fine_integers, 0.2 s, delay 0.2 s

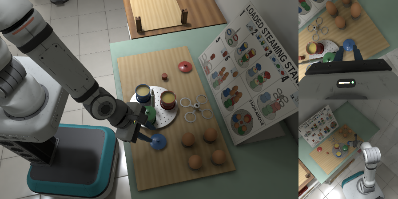R 530 -105 99, 54 2 -84, -19 -97 -15, 30. Camera 581 -386 770, -8 52 -85, 100 9 -4
52992,-10514,9882,-29118,3460,-8510,3036

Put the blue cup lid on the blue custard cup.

53935,-10241,8357,-28145,-342,-10915,3036
